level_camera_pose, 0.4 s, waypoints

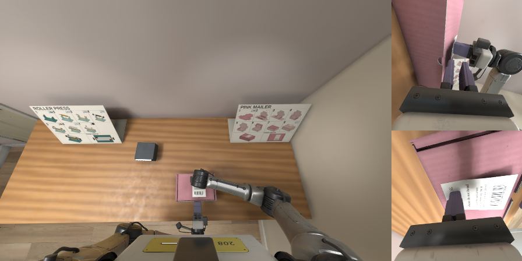R 19 822 11, 0 100 0, 2 0 -100, 0. L 10 804 -115, -2 18 98, -1 -98 18, 14. Base. Head 0 69. Camera 907, 0 93 36, 100 0 0
R505705253500600500502500400000 L503701221498518598499402518014 B500500500 E500500

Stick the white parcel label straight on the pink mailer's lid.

L479694214498517598500402517014
